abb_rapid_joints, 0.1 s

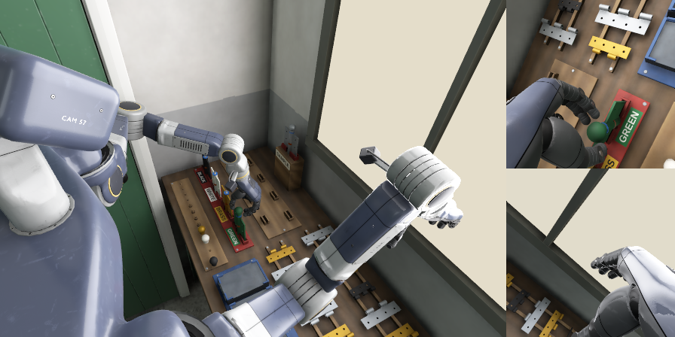R joints -10 68 15 87 -15 -115 -11, 582 -198 1259, 0 0 -100, 100 0 0, 96, tips 15 -12 123, 21 106 124, 4 106 125, -13 107 122, -28 104 102. L joints 57 81 -103 96 78 -65 3, 444 240 988, -32 25 -91, -72 56 41, 32, tips 14 -23 124, 24 -70 125, 6 -70 126, -10 -41 63, -21 -39 57. Torso joints 709. Base. Camera 111 -338 1749, 42 63 -66, 83 -55 0
T_ROB_R: MoveAbsJ [-10.0,67.6,14.6,86.9,-14.8,-114.9,-11.2], vmax, fine, tool0;
T_ROB_R: g_MoveTo 96.0;
T_ROB_R: Set_thumb [15.0,-12.1,123.1];
T_ROB_R: Set_index [21.1,105.7,124.2];
T_ROB_R: Set_middle [4.0,106.3,125.3];
T_ROB_R: Set_ring [-12.5,106.7,121.6];
T_ROB_R: Set_little [-28.1,104.4,102.2];
T_ROB_L: MoveAbsJ [57.2,80.5,-103.3,95.6,78.3,-64.9,2.9], vmax, fine, tool0;
T_ROB_L: g_MoveTo 31.8;
T_ROB_L: Set_thumb [14.5,-23.3,124.2];
T_ROB_L: Set_index [23.8,-70.0,125.5];
T_ROB_L: Set_middle [6.5,-70.2,125.6];
T_ROB_L: Set_ring [-9.9,-40.8,62.7];
T_ROB_L: Set_little [-21.3,-38.7,57.5];
Set_torso [708.7];
Set_base [0.0,0.0,0.0];

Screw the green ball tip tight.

T_ROB_R: MoveAbsJ [-10.0,67.4,14.6,87.0,-14.7,-114.8,-11.2], vmax, fine, tool0;
T_ROB_R: Set_thumb [14.9,-12.0,123.1];
T_ROB_L: MoveAbsJ [58.1,79.9,-103.6,98.2,70.0,-67.4,35.3], vmax, fine, tool0;
T_ROB_L: g_MoveTo 32.3;
T_ROB_L: Set_thumb [14.6,-23.2,124.3];
T_ROB_L: Set_index [23.8,-70.1,125.5];
T_ROB_L: Set_ring [-9.9,-40.8,64.6];
T_ROB_L: Set_little [-21.0,-38.7,58.9];
Set_torso [709.6];
Set_base [0.1,0.0,0.0];
